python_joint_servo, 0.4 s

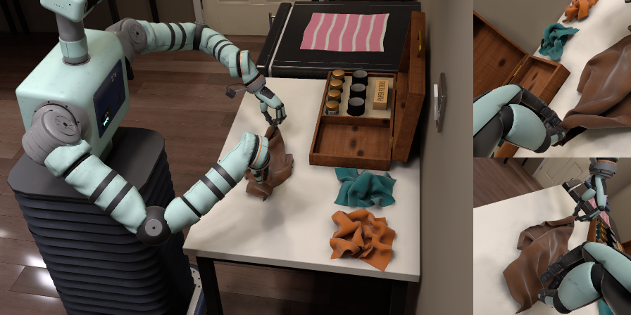R joints 51 21 -29 90 98 -102 -7, 487 -16 65, 0 0 -100, 3 100 0, 5, tips 12 30 104, 19 49 106, 3 47 105. L joints 37 63 -35 121 68 -82 66, 479 231 71, 0 0 -100, -97 26 0, 0, tips 13 -35 103, 16 -47 105, 4 -46 104. Torso joints 242. Base. Camera 770 -1158 1087, -22 75 -62, 97 21 -10
right.servo_j([0.883, 0.370, -0.513, 1.566, 1.707, -1.778, -0.118])
right.gripper.move(0.005)
right.move_thumb(0.012, 0.030, 0.104)
right.move_index(0.019, 0.049, 0.106)
right.move_middle(0.003, 0.047, 0.105)
left.servo_j([0.640, 1.097, -0.610, 2.113, 1.182, -1.425, 1.149])
left.gripper.move(0.000)
left.move_thumb(0.013, -0.035, 0.103)
left.move_index(0.016, -0.047, 0.105)
left.move_middle(0.004, -0.046, 0.104)
torso.move(0.242)
base.move(0.000, 0.000, 0.000)

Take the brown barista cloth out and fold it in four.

right.servo_j([0.949, 0.337, -0.541, 1.420, 1.869, -1.871, -0.347])
right.gripper.move(0.020)
right.move_thumb(0.012, 0.022, 0.104)
right.move_index(0.018, 0.057, 0.106)
right.move_middle(0.004, 0.056, 0.105)
left.move_thumb(0.017, -0.060, 0.090)
left.move_index(0.017, -0.028, 0.096)
left.move_middle(0.004, -0.039, 0.101)
